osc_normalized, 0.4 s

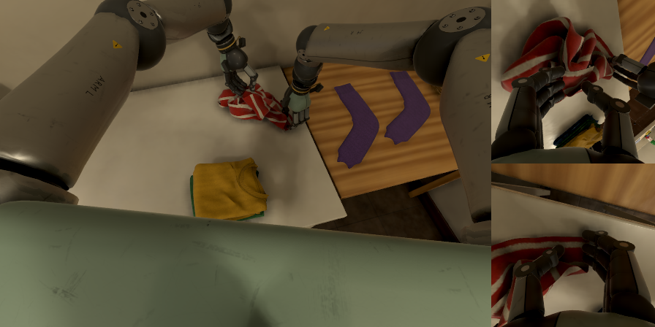R 626 -110 838, -1 2 -100, -80 -60 0, 27, tips 0 -23 144, 23 22 146, 0 22 146, -23 22 146. L 689 60 913, -15 -40 -91, -30 -86 42, 25, tips 0 22 145, 23 -21 146, 0 -21 146, -23 -21 146. Base. Head 6 64. Camera 117 6 1488, 43 4 -90, 10 -100 0

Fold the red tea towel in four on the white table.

[0.012, 0.012, 0.003, 0.000, 0.000, 0.000, 0.73, 0.000, 0.036, 0.003, 0.000, -0.031, -0.001, 0.000, -0.032, -0.003, 0.000, -0.027, 0.000, 0.000, 0.000, 0.000, 0.000, 0.000, 0.000, 0.59, 0.000, 0.000, 0.000, 0.000, 0.000, 0.000, 0.000, 0.000, 0.000, 0.000, 0.000, 0.000, 0.000, 0.000, 0.000, 0.000, 0.000]
